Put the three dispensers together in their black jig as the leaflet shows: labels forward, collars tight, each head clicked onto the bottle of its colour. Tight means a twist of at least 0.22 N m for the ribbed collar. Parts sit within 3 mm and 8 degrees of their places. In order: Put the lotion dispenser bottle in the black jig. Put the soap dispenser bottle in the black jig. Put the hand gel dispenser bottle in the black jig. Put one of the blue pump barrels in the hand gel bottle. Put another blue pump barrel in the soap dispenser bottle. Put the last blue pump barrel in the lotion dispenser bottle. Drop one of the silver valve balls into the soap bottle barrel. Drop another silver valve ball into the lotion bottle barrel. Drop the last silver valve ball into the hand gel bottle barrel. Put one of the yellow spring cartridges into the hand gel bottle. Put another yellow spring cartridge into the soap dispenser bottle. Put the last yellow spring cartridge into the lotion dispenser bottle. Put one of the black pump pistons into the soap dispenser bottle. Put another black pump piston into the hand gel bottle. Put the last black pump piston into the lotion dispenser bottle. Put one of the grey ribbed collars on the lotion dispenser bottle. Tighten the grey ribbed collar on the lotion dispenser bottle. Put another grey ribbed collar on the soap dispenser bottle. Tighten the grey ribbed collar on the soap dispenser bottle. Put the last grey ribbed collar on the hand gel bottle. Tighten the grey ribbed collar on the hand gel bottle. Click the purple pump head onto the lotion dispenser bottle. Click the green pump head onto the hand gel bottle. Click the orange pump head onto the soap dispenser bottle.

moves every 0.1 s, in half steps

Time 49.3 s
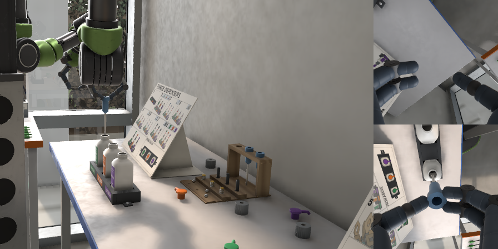C512 R435553597493600497408492462017t500483629i512517631m488516631e447517511 L397553658500600500410500544045t500532630i512469631m488469631e373518576

R500572497
R501576496
R501570496500500500500
R500558497
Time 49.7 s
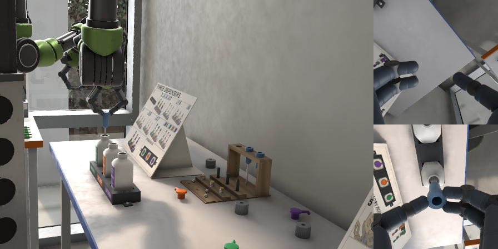C512 R435564596493600496408492462017t500483629i512517631m488516631e447517509 L397553658500600500410500544045t500532630i512469631m488469631e373518576

R500544497
R500532497
R500526497
R500524497
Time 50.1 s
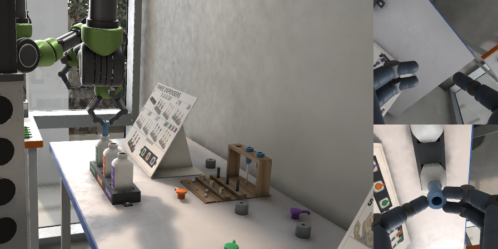C512 R435572596493600496408492462017t500483629i512517631m488516631e447517509 L397553658500600500410500544045t500532630i512469631m488469631e373518576

R500528497
R500530497
R500530497
R500526497
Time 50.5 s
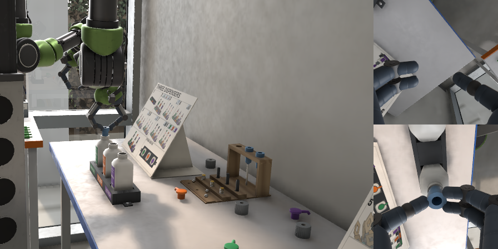C512 R435577596493600496408492462017t500483629i512517631m488516631e447517509 L397553658500600500410500544045t500532630i512469631m488469631e373518576

R499520499
R499514499
hold
R500502497
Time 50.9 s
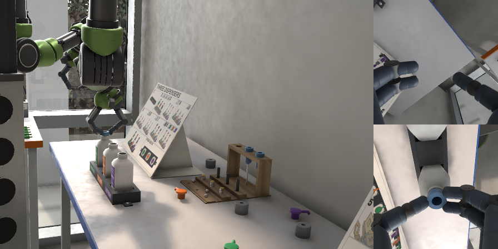C512 R435580596493600496408492462017t500483629i512517631m488516631e447517509 L397553658500600500410500544045t500532630i512469631m488469631e373518576

hold
hold
R500498497t500504498i500496498m500497498
R500496497t500500499i500499500m500499500
Rt500498500i500501500m500502500
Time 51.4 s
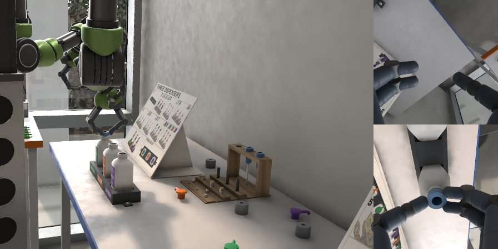C512 R435580596493600496408492462018t500481629i512517631m488516631e447517509 L397553658500600500410500544045t500532630i512469631m488469631e373518576

Rt500497500i500503500m500503500
R500494497t500497500i500504500m500504500
R500488497t500494500i500507500m500507500
R500478497i500505500
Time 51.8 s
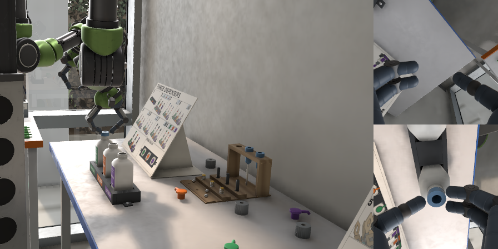C512 R435579596493600496408492462029t500477629i512523631m488522631e447517509 L397553658500600500410500544045t500532630i512469631m488469631e373518576

R503470497
R515466495501502499500
R535466492501506496500
R558468488503510494500
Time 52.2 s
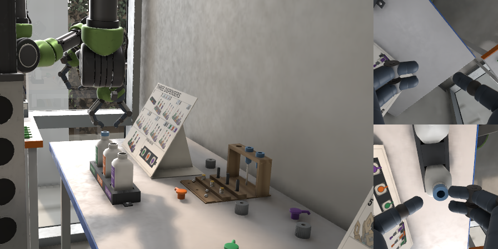C512 R438574596494600497407493463033t500474630i512525631m488524631e448517508 L397553658500600500410500544045t500532630i512469631m488469631e373518576

R576472483504512493500
R591478481504514493500
R604482479501516493500
R615488476501518493500
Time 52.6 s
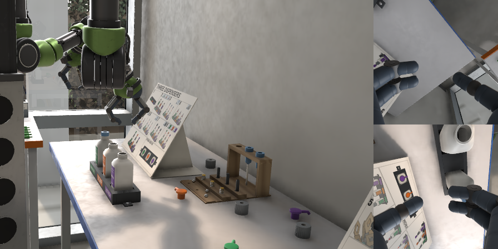C512 R452570594497600499404497471033t500474630i512525631m488524631e450518504 L397553658500600500410500544045t500532630i512469631m488469631e373518576

R624490476500520494500
R629494473501522496500
R634496474501524496500
R635498473501524496500
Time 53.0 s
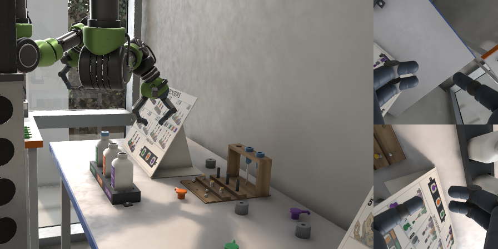C512 R477569589499600499401499485033t500474630i512525631m488524631e451518501 L397553658500600500410500544045t500532630i512469631m488469631e373518576

R636500474501524496500
R638502475500524497500
R636506477500524497500
R636508477500524497500
